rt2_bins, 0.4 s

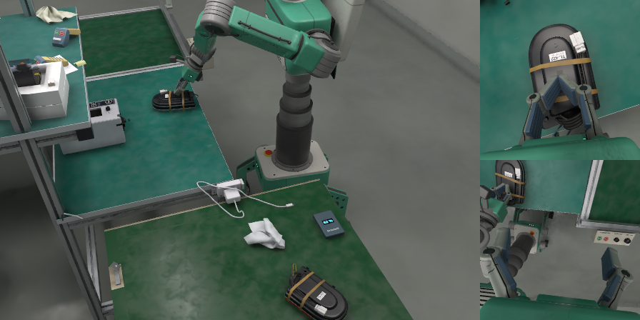R 488 -247 350, 0 0 -100, 0 -100 0, 116. L 501 -38 60, 56 -4 -83, -7 -100 0, 0. Base. Camera 540 1581 1070, -14 -74 -65, -98 19 -1

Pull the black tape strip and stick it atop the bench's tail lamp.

0 128 128 128 128 128 128 0 127 128 128 128 128 128 231 128 128 128
